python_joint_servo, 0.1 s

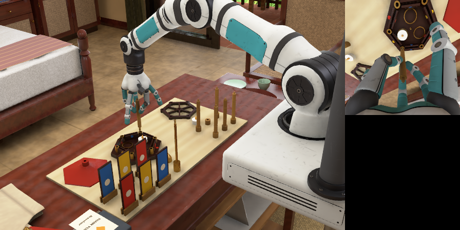R joints 11 67 57 1 57 -12, 728 -134 145, 0 1 -100, 100 0 0, 8, tips 0 -12 146, 89 -29 145, 7 10 147, -7 9 146, -89 -29 145. Torso joints 759. Base. Camera -240 844 875, 56 -68 -49, -78 -62 -4
arm.servo_j([0.199, 1.171, 0.995, 0.013, 0.994, -0.204])
arm.gripper.move(0.008)
arm.move_thumb(0.000, -0.012, 0.146)
arm.move_index(0.089, -0.029, 0.145)
arm.move_middle(0.007, 0.010, 0.147)
arm.move_ring(-0.007, 0.009, 0.146)
arm.move_little(-0.089, -0.029, 0.145)
torso.move(0.759)
base.move(0.000, 0.000, 0.000)

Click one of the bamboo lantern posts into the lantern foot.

arm.servo_j([0.204, 1.177, 0.987, 0.026, 1.001, -0.218])
arm.gripper.move(0.000)
arm.move_thumb(0.000, 0.006, 0.136)
arm.move_middle(-0.003, -0.004, 0.137)
arm.move_ring(0.002, -0.003, 0.137)
arm.move_little(-0.089, -0.029, 0.146)
